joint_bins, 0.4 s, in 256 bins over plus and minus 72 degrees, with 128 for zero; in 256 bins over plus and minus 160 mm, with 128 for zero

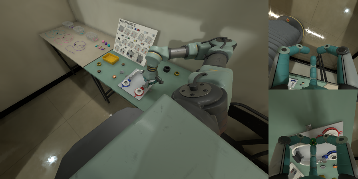R joints 52 83 -66 133 -134 100 146, 307 -386 73, 0 -1 -100, 60 80 0, 18, tips 0 -17 132, 15 8 132, -14 8 132. L joints 74 80 -60 134 -127 128 74, 314 369 200, 0 0 -100, 43 91 0, 22, tips 0 19 133, 17 -10 132, -17 -9 133. Torso joints 361. Base. Head -41 55. Camera 77 -48 584, 43 -37 -82, -66 -75 0

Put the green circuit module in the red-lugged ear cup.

135 113 122 129 120 138 135 5 128 128 128 128 128 128 128 128 128 128 128 128 128 128 128 128 40 128 128 128 128 128 128 128 128 128 129 128 128 128 128 128
